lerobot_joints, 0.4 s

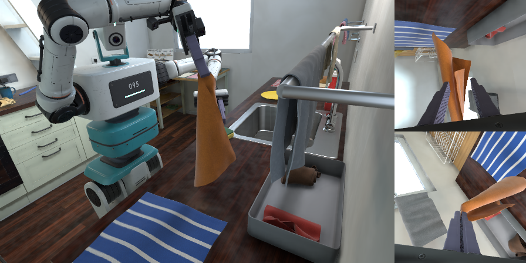R joints 140 5 -102 80 -88 105 27, 516 -85 1323, 61 -43 -66, -33 62 -71, 2. L joints 106 65 -113 134 8 -14 -96, 469 43 1138, 57 -79 -23, 81 59 -1, 45. Torso joints 397. Base. Camera 823 -566 1444, -52 73 -44, 83 55 -6
{"right_j1.pos": 140.3, "right_j2.pos": 5.4, "right_j3.pos": -101.6, "right_j4.pos": 80.3, "right_j5.pos": -88.0, "right_j6.pos": 105.3, "right_j7.pos": 26.9, "right_grip.pos": 1, "left_j1.pos": 105.9, "left_j2.pos": 64.7, "left_j3.pos": -113.4, "left_j4.pos": 134.5, "left_j5.pos": 7.8, "left_j6.pos": -14.1, "left_j7.pos": -95.8, "left_grip.pos": 35, "t1.pos": 397.5, "forward.pos": 0.0, "left.pos": 0.0, "turn_left.pos": 0.0}

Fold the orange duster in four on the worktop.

{"right_j1.pos": 144.0, "right_j2.pos": -2.1, "right_j3.pos": -112.0, "right_j4.pos": 71.2, "right_j5.pos": -79.3, "right_j6.pos": 106.4, "right_j7.pos": 31.8, "right_grip.pos": 2, "left_j1.pos": 104.5, "left_j2.pos": 59.3, "left_j3.pos": -110.1, "left_j4.pos": 135.3, "left_j5.pos": 12.0, "left_j6.pos": -22.4, "left_j7.pos": -97.4, "left_grip.pos": 35, "t1.pos": 396.1, "forward.pos": -0.1, "left.pos": -0.1, "turn_left.pos": 0.0}
